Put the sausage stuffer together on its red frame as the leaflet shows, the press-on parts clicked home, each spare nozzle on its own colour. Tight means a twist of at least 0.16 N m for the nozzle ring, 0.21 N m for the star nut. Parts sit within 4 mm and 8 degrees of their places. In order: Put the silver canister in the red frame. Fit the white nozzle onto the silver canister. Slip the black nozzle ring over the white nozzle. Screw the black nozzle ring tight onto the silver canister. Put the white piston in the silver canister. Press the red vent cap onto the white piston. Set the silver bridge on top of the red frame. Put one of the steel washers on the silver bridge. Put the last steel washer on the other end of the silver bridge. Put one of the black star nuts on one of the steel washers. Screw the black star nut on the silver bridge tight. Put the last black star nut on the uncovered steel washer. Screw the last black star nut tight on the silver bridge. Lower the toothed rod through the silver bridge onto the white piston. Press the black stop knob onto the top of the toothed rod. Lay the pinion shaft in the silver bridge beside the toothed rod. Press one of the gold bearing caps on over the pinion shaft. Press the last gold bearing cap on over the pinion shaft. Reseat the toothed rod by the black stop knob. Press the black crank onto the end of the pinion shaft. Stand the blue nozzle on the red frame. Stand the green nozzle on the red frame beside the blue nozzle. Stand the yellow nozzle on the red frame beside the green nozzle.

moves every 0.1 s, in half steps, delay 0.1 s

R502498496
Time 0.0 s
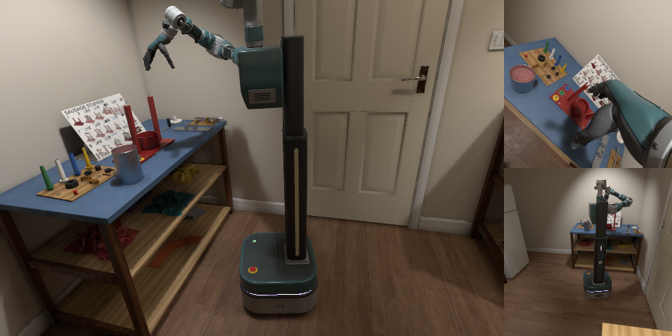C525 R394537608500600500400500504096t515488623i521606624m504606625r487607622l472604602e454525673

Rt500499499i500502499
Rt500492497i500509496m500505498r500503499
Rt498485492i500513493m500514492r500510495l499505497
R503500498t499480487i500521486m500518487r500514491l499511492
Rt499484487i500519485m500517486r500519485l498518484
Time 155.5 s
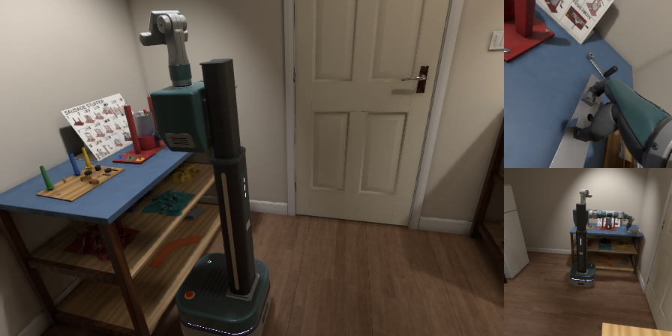C525 R392637714498600500404498528074t515503625i523591625m506591625r490541558l479540553e463566645

hold
hold
R501486496r499501499l500501499
R501474496e496482501
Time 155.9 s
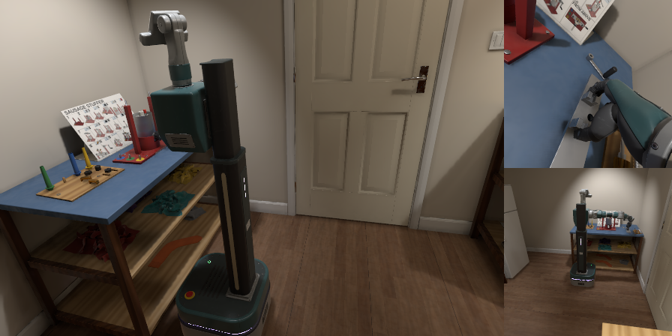C525 R392637714498600500404498528074t515503625i523591625m506591625r490542557l478541552e463566645

R501460496e493464501
R500448494e494454500
R500440494e497456500
R501444496e497458500
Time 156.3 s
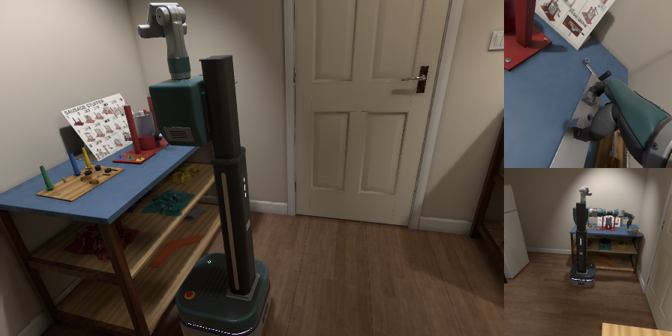C525 R391628714498600500404498528074t515503625i523591625m506591625r490542556l478542551e463560645

R503450494e496458501
R503454494e494458500
R501456496e493458501
R501456496e493458501
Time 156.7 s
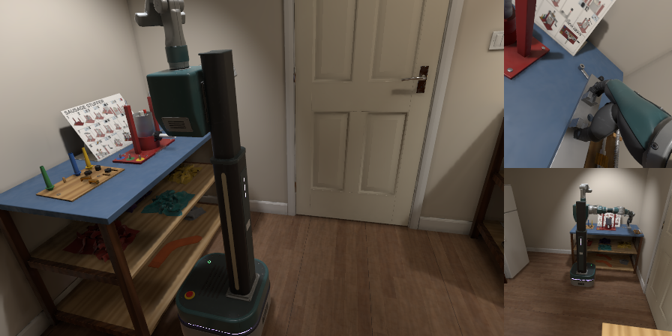C525 R391619714498600500404498528074t515503625i523591625m506591625r490542556l478542551e464551645

R501454496e493458501
R501452496e494458500
R503454494e493458501
R503452494e493458501
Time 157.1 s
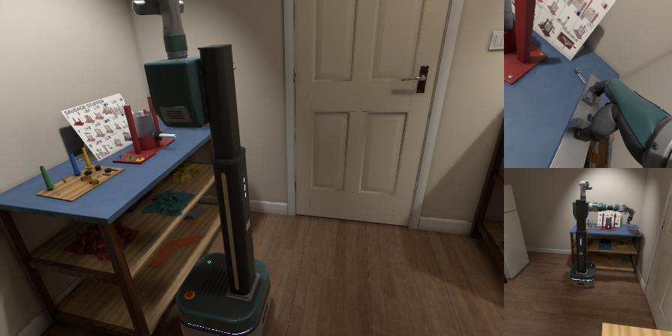C525 R391610714498600500404498528074t515503625i523591625m506591625r490542556l478542551e464543645

R501454496e493458501
R500458494e492460503
R500470494e489462503
hold
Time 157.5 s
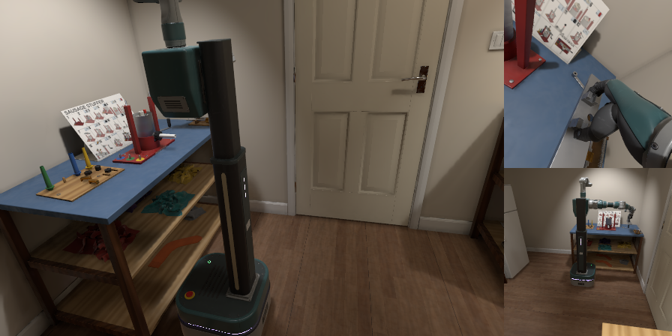C525 R391602714498600500404498528074t515503625i523591625m506591625r490542556l478542551e464534645

hold
hold
R501490496
hold
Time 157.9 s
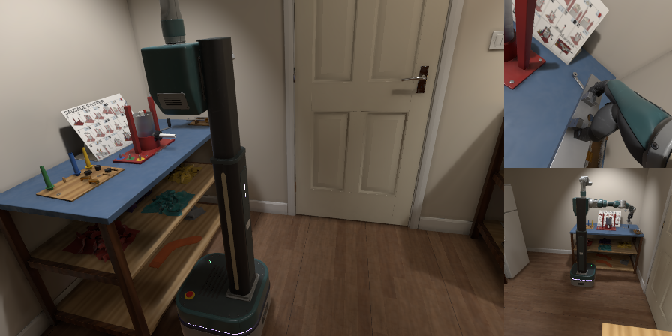C525 R391602714498600500404498528073t515503625i523591625m506591625r490542556l478542551e463531645

R499490493501502501500
R486480483501506501500
R467464473500510500500
R443446472500514500500
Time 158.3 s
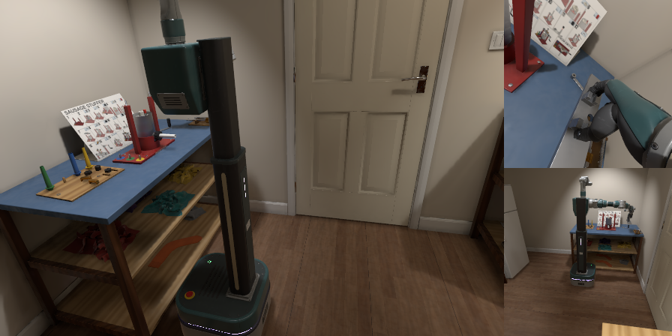C525 R389600713498600501405498531073t515503625i523591625m506591625r490542556l478542551e464532645

R426432478501518499500
R418422487501522499500
R418420492500524500500
R419418491500528500500
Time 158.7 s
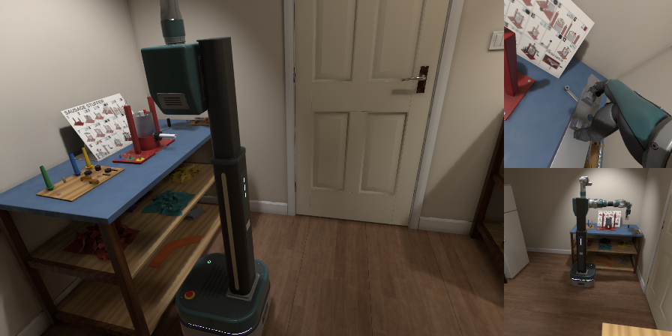C525 R374586709499600500410499544073t515503625i523591625m506591625r490542556l478542551e461530646

R419416488500530500500
R419418477501536501500
R420422464501540501500e438464501
R427430443501546499500e445462496
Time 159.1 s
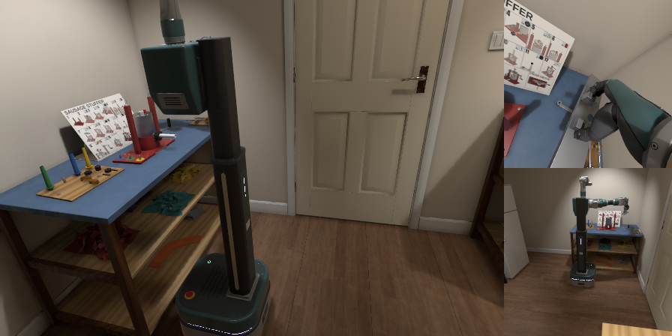C525 R356571706498600500423499564073t514503625i523591625m506591625r490542556l478542551e449524647

R434440427501550499500e448462493
R447456411500554500500e452464492
R458468400500558500500e450470491
R471484390500558500500e449472489
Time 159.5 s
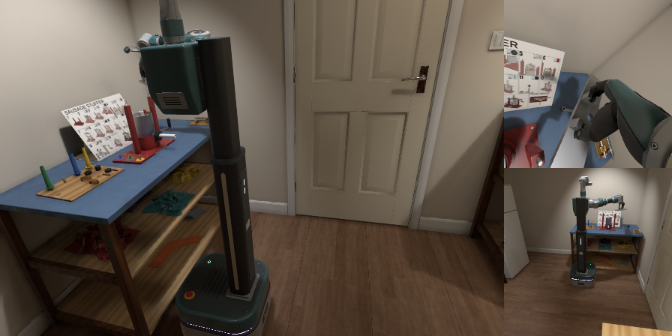C525 R343560690499600500451500587073t514503625i523591625m506591625r490542556l478542551e438516646

R478494386500556500500e443472486
R486502386499556499500
R493508384499556499500
R500514388499554499500
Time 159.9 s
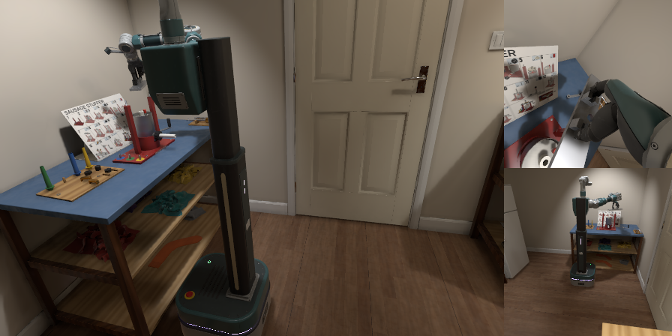C525 R339560667499600500491500600073t514503625i523591625m506591625r490542556l478542551e428511643

R505514395497550497500e442488479
R506512417497540497500e452488481
R508508441499528499500
R508504466497516497500
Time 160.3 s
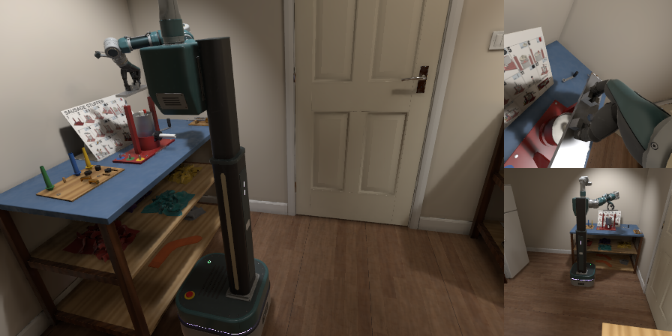C525 R339563648499600500523500597073t514503625i523591625m506591625r490542556l478542551e417508639

hold
hold
hold
hold
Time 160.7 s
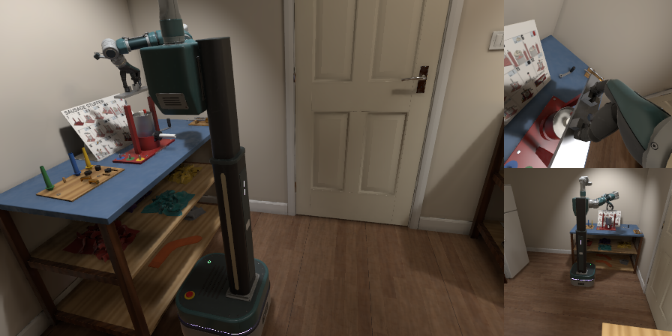C525 R340564646500600498527502596073t514503625i523591625m506591625r490542556l478542551e415508639

hold
R500498497
R500502497499500496500
R500506497
R501506499
R501506499
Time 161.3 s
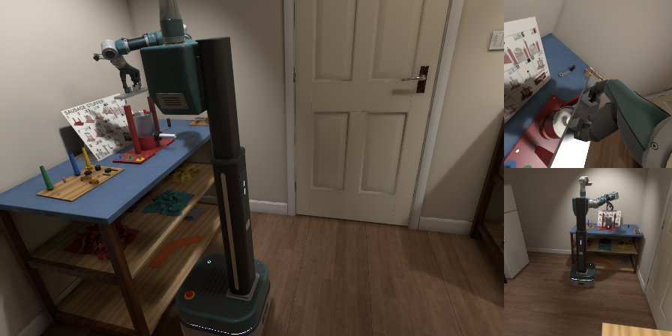C525 R340565645502600497527502596073t514503625i523591625m506591625r490542556l478542551e413508638

R503506497
R503506497
R503506497
R503506497
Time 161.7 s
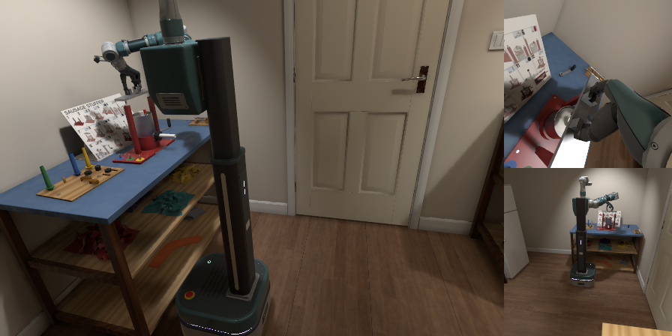C525 R340568646502600498527502596073t514503625i523591625m506591625r490542556l478542551e413509638

R501508496
R501506496
R501506496
R503506497
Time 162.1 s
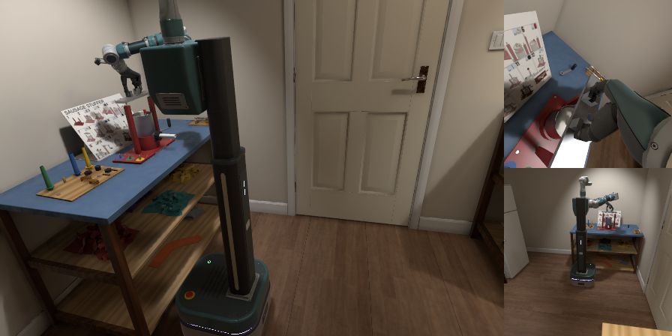C525 R340570646502600498527502596073t514503625i523591625m506591625r490542556l478542551e413510639

R503506497
R500506497
R501506496
R501506496
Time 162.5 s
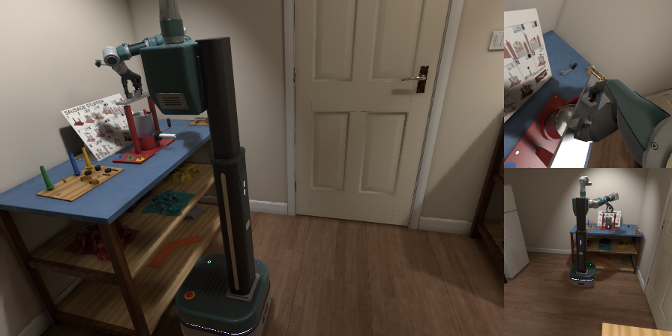C525 R340572646502600497527502596073t514503625i523591625m506591625r490542556l478542551e413511639

R503506497
R501506499
R503506497
R503506497499500499500
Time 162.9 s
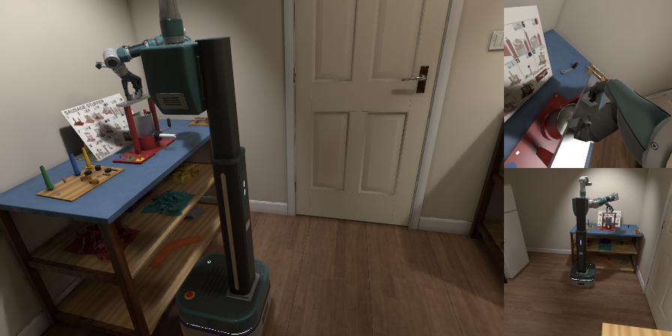C525 R340574646502600498528502596073t514503625i523591625m506591625r490542556l478542551e412512639

R501496499500500500500
R503496497500500500500
R503496497
hold
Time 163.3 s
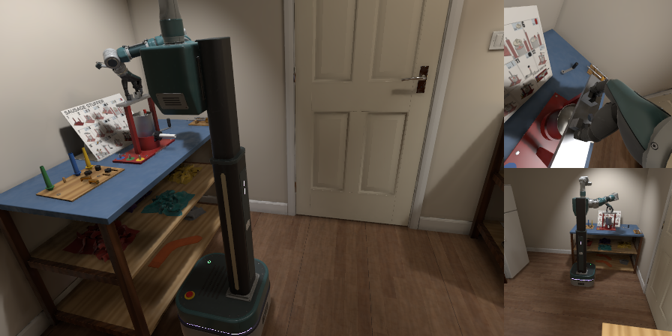C525 R340574646502600497528502596073t514503625i523591625m506591625r490542556l478542551e412513639

hold
hold
R501500496t502532497i500482500m500484499
Rt500509500i500495500m500495500
Rt500499500i500501500m500501500
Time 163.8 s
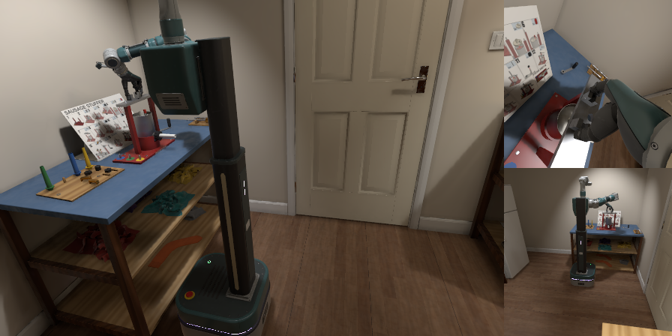C525 R340574646502600497528502596074t515503625i523591625m506591625r490542556l478542551e413513639

Rt500499500i499501500m500501500
Rt500499500i500502500m500502500
Rt500499500i500502500m500502500
Rt500494500i500506500m500506500r500499502l500499501
Rt500493500i500506500m500508500r500500504l500499502
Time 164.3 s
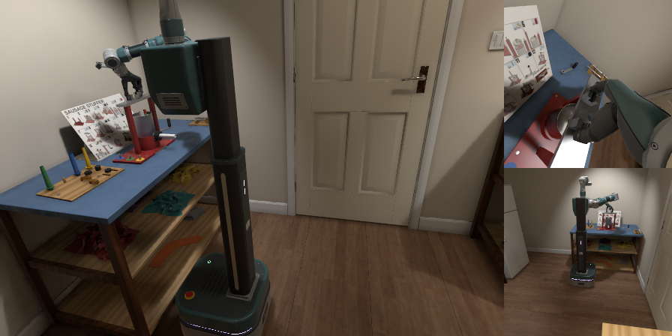C525 R340574645502600497528502596080t515500624i523595625m506594625r490542556l478542551e412513639

Rt500495500m500508500r500499503l501498505
Rm500506500r500499506l501499503
R501494499m500503500l501498505
R503478497m500501500r500499505
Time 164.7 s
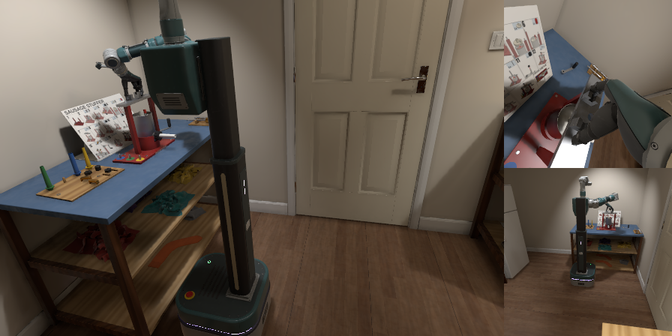C525 R340575645502600497528502596094t514493624i523601625m506603625r490541561l478540555e412513639

R503460497m500498500r500500502
R501450496m500497500r500500502l500500502
R501452496m500497500
R500470497
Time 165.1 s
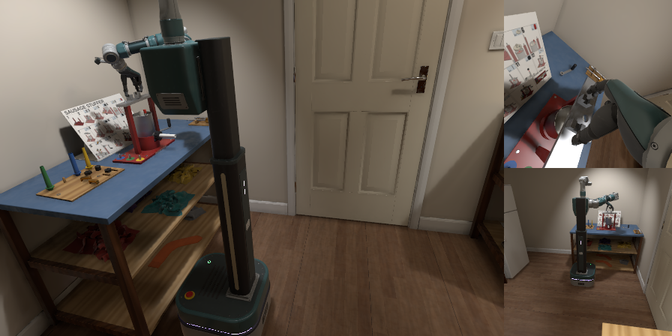C525 R340568646502600497528502596093t514493624i523601625m506602625r490540565l479539559e413511639

R501488499
hold
hold
hold
hold
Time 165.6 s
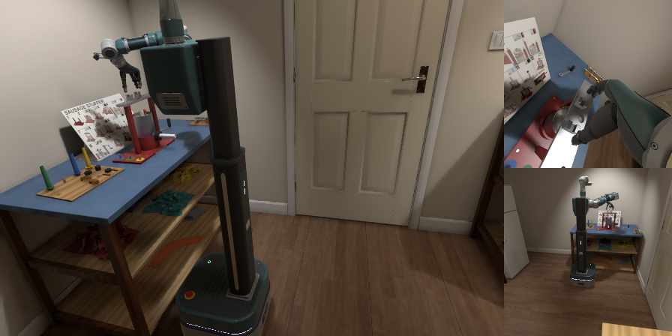C525 R340564646502600497528502596093t514493624i523601625m506601625r490540566l478539560e414509639

Rm500498500
Rt501499500i498502500m499481497
Rt501497499i495504499m498459484
Rt501495499i493504499m500450461
Rt500496499i494503499m501465458
hold
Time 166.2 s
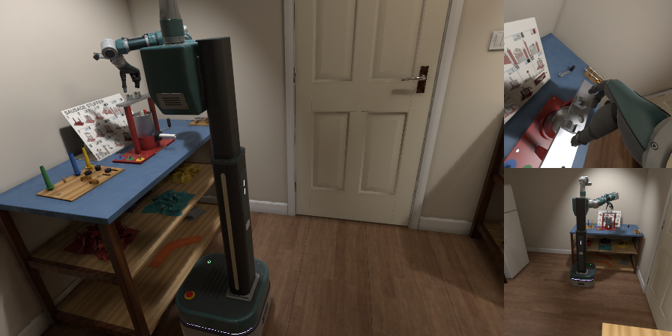C525 R340564646502600497528502596076t515490624i519605624m504558607r490540566l478539560e414509639

hold
Rm500499494
Ri500499500m500500495
R497504486503494503500t500506501i500494502
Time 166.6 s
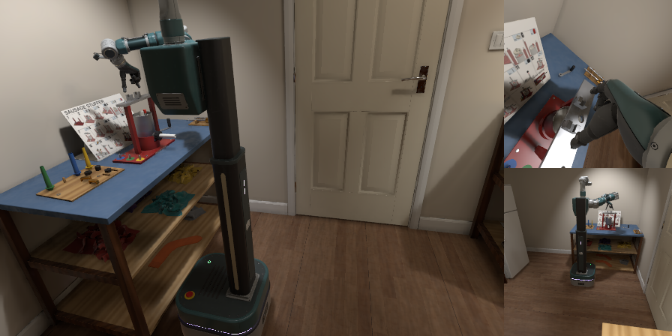C525 R340564646502600497528502596072t515488623i515606624m506544578r490540566l478539560e414509639

R491512466509484508500t500511501i500489501
R481508442513470515500t500511501i500485500e503496500
R468496421517458520500t500510499i500488496e500488497
R460488407519450518500t500510493i500489488e484488490
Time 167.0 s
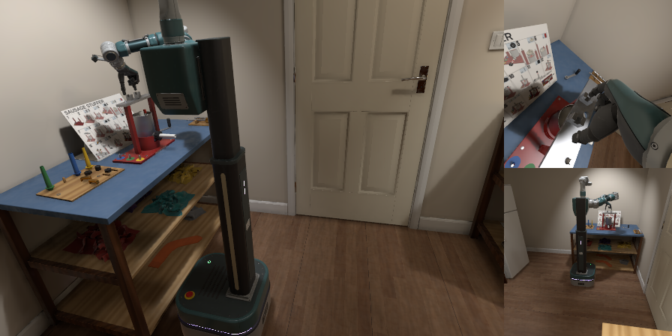C525 R337566640496600502516498599056t515498624i515593625m506544574r490540566l478539560e414509639

R455488400518448513500t500512486i501488484e473490485
R455506403514450506500t500511484i501490487e464494482
R461532408508454500500t501510489i501490494e462502482
R470558417504460496500t501512495i501491499
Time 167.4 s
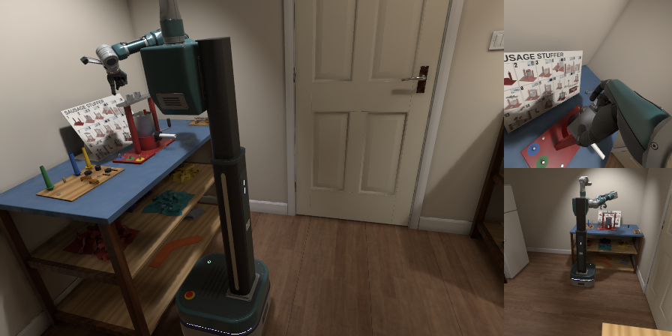C525 R328565620484598512481485597033t516513612i516577609m506544574r490540566l478539560e408507635

R480576424500466494500t501510498i501495500
R485586429499472493500t500504499i500496500
R488592435499476493500e455534478
R488594438499480493500e452540475
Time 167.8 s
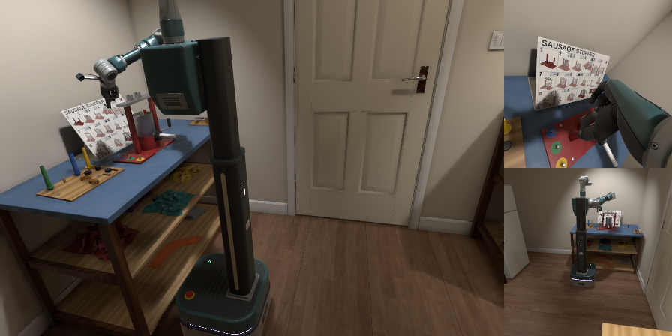C525 R322580604486599509456485589017t517524607i517569608m506544574r490540566l478539560e399512631

R490592436496482493500t500502500e455546475
R491592435496484493500t500502500e452544466
R491592435496486493500t501502499i501496498m500500499r500500499l501500499
R488590432496486493500t501501500i500500499m501500500r501500500l501500500
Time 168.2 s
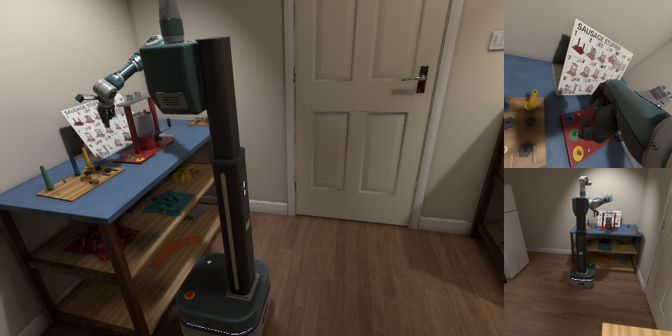C525 R320600591491599506444490582016t517525607i517568608m506544574r490540566l478539560e388520625

R487588431496486493500i500501500m500500501r501500500
R485584427494488494500m500500501r500500501e456556448
R484582425494490494500e456554440
R484580425497492494500e461554440
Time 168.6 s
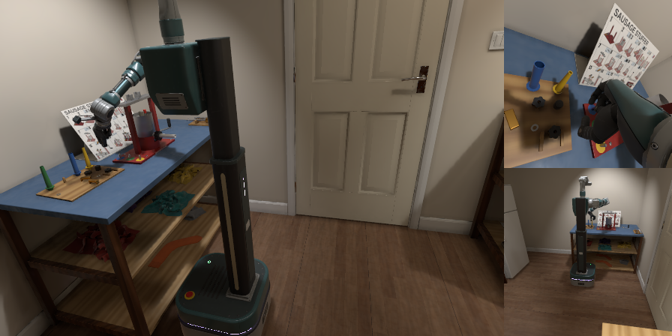C525 R317619576496600501436496577015t517526606i517568607m506544574r491540566l479539559e378532615

R484578431497494494500e468556441
R487566442497496497500e475554445
R491550458499496499500e488544463
R496532476e497536480
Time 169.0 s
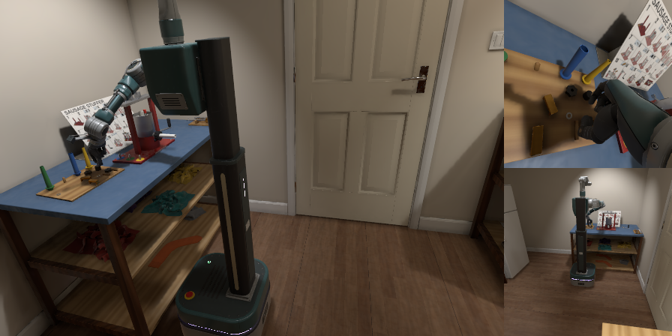C525 R314636562500600499432501573015t517526607i517568608m506544574r490540566l479539560e371543602

R499512490
hold
R501498496
hold
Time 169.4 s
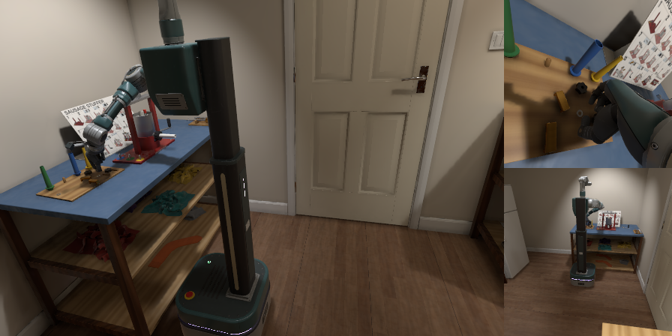C525 R313640559500600499431501573015t517526607i517568608m506544574r490540566l479539560e371548600

hold
hold
R501500501
hold
hold
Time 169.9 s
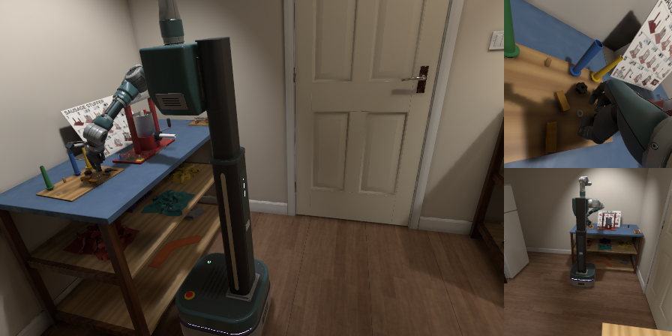C525 R313640559500600499431501573015t517526607i517568608m506544574r490540566l479539560e371548600

hold
R501510499
R501520499
R503526497e507530496
R501526496e513536501
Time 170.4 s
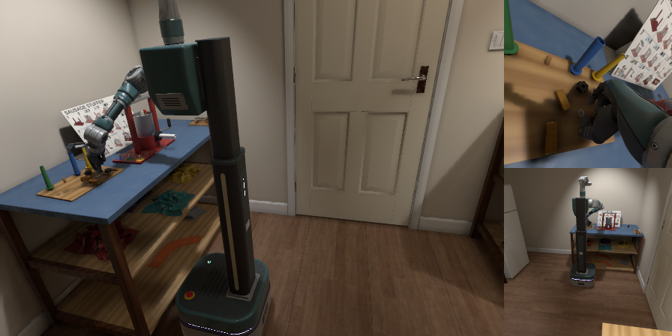C525 R313642559500600499431501573015t517526607i517568608m506544574r490540566l479539560e371550599

R501524499e510532499
R501518499
hold
hold
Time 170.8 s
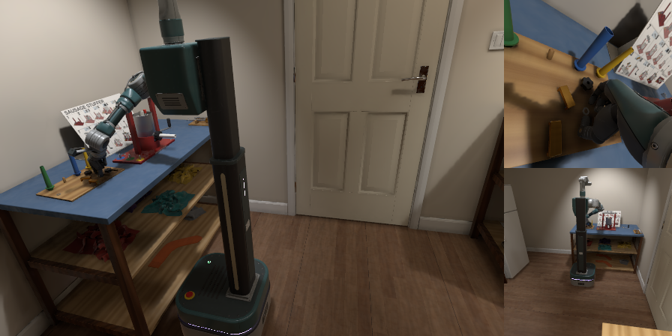C525 R313647559500600499432501573015t517526607i517568608m506544574r490540566l479539560e373555599

hold
R501500499
hold
R501502499
hold
R503502497
hold
Rt500503500i500498501
Rt500505500i500496501
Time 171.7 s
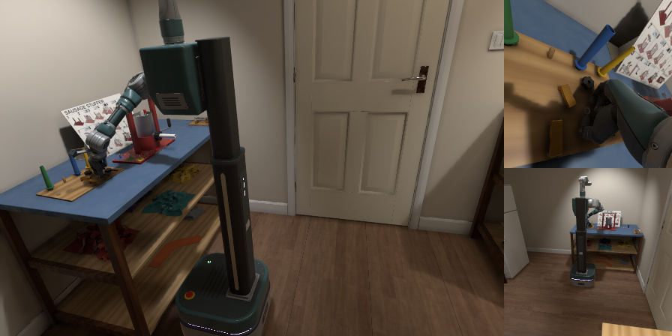C525 R313648559500600499432501573014t517526606i517568607m506544574r490540566l479539560e373556599

Ri500496501
Ri500495500
Ri501495500
Rt500501500i501495500
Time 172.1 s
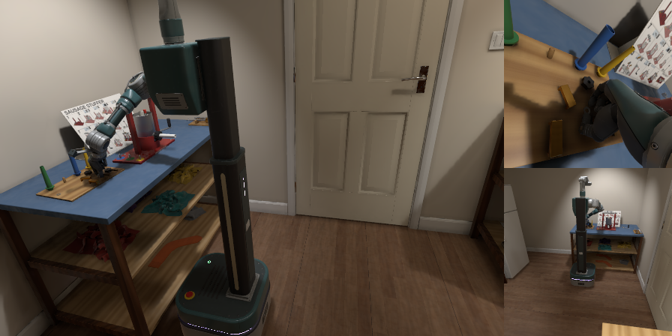C525 R313648559500600499432501573007t518531606i518563607m506544574r490540566l479539560e373556599

Rt500502500i500496501
R501500499t500503500i500496501
Rt500503500i500496501
Rt500500499i500499499r500500499
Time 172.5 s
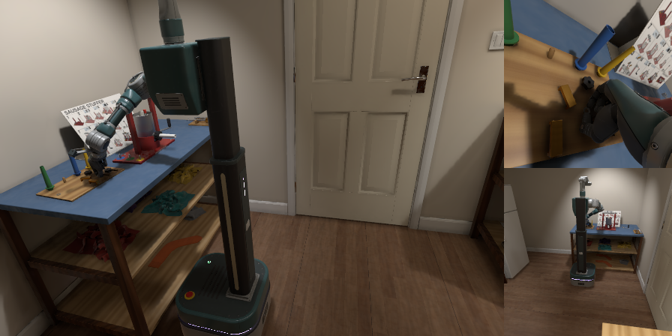C525 R313648559500600499431501573004t517533607i518558608m506544574r490540566l479539560e373556599

Rt501503498i501497498m500500497r500500497l500500498
Rl500500497
Rt500505498i500496499m500500497r500500497
Rt500504498m500500497r500500497l501500497
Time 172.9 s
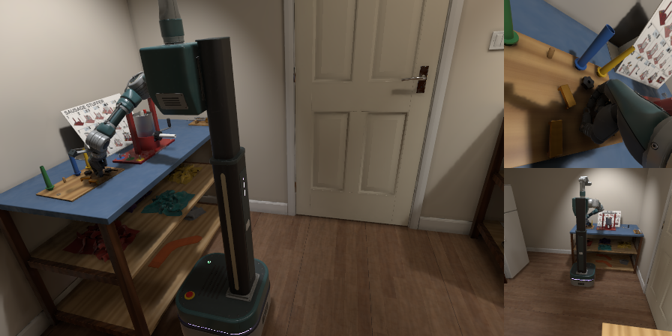C525 R313648559500600499431501573003t518533607i519558608m506544572r490540564l479539557e373556599

Ri501496498m500500497r500500497
Ri501496498m500500497r500500497l500501498
hold
R501498499m500500497r500501498l500501498
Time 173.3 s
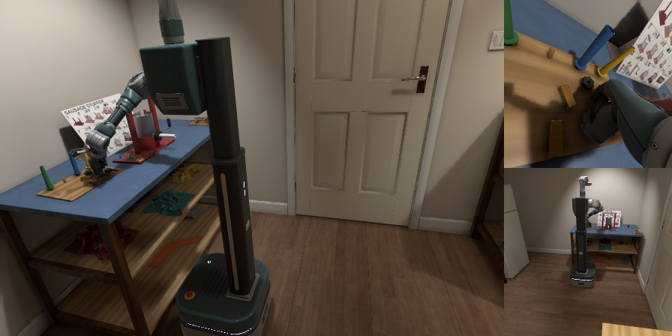C525 R313648559500600499431501573003t518533607i519558608m506544568r490540560l479540554e373556599

R501478499500498500500
R503450503501496501500
R510424518501488501500m500501498r499501498l500501499
R519412535501482501500t499502499i500497499m500501499r499501499e522430566
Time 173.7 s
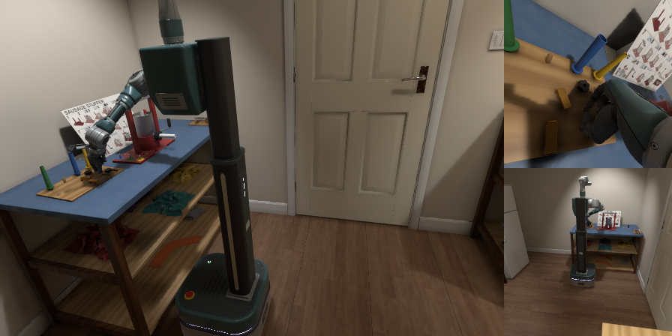C525 R313641560499600499430500571003t518533607i519559608m506544566r490541559l479540553e373553601

R522406546501478501500t500503498m500500501e532422573
R523404551501478501500i501496498m500500501l500500501e542428572
R526404554501478501500t500504498i501495497e552432570
R527406552500480500500m500500499l501500500e560432570
